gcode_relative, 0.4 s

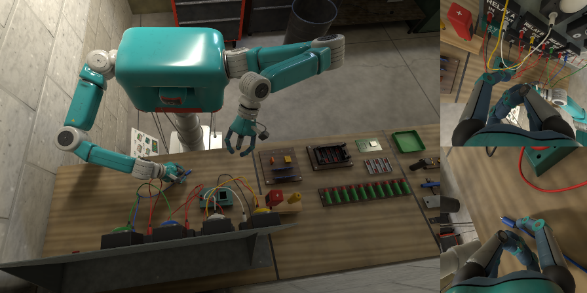R 402 32 889, -17 58 -80, 22 -77 -60, 0, tips 0 22 80, 15 0 123, 0 -8 98, -15 0 123. L 424 249 1194, 58 -17 -80, 76 -24 60, 0, tips 0 -22 80, 15 0 123, 0 7 98, -15 0 123. Base. Camera 712 187 1860, -42 1 -91, 0 100 1

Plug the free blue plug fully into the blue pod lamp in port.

T1 G91 G1 X-4.5 Y4.9 Z-6.4 A-0.3 B0.4 C-0.5 S0.0
